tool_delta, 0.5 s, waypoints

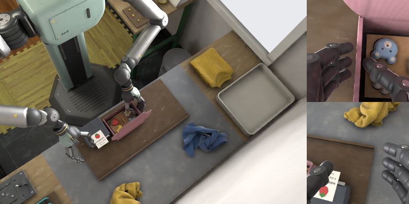R -166 1273 222, 57 70 -44, -61 0 -79, 70, tips 0 -44 145, 23 43 147, 0 43 146, -23 43 147. L 66 1434 478, 36 81 -47, -79 0 -61, 14, tips 0 17 145, 23 -15 146, 0 -16 146, -23 -15 146. Base. Camera 1484, 10 93 34, 99 -11 0

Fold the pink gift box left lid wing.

R500500500500500500501t500500500i500500500m500500500r500500500 L499476499500500500490t500499500i500509500m500509500r500507500 B500500500
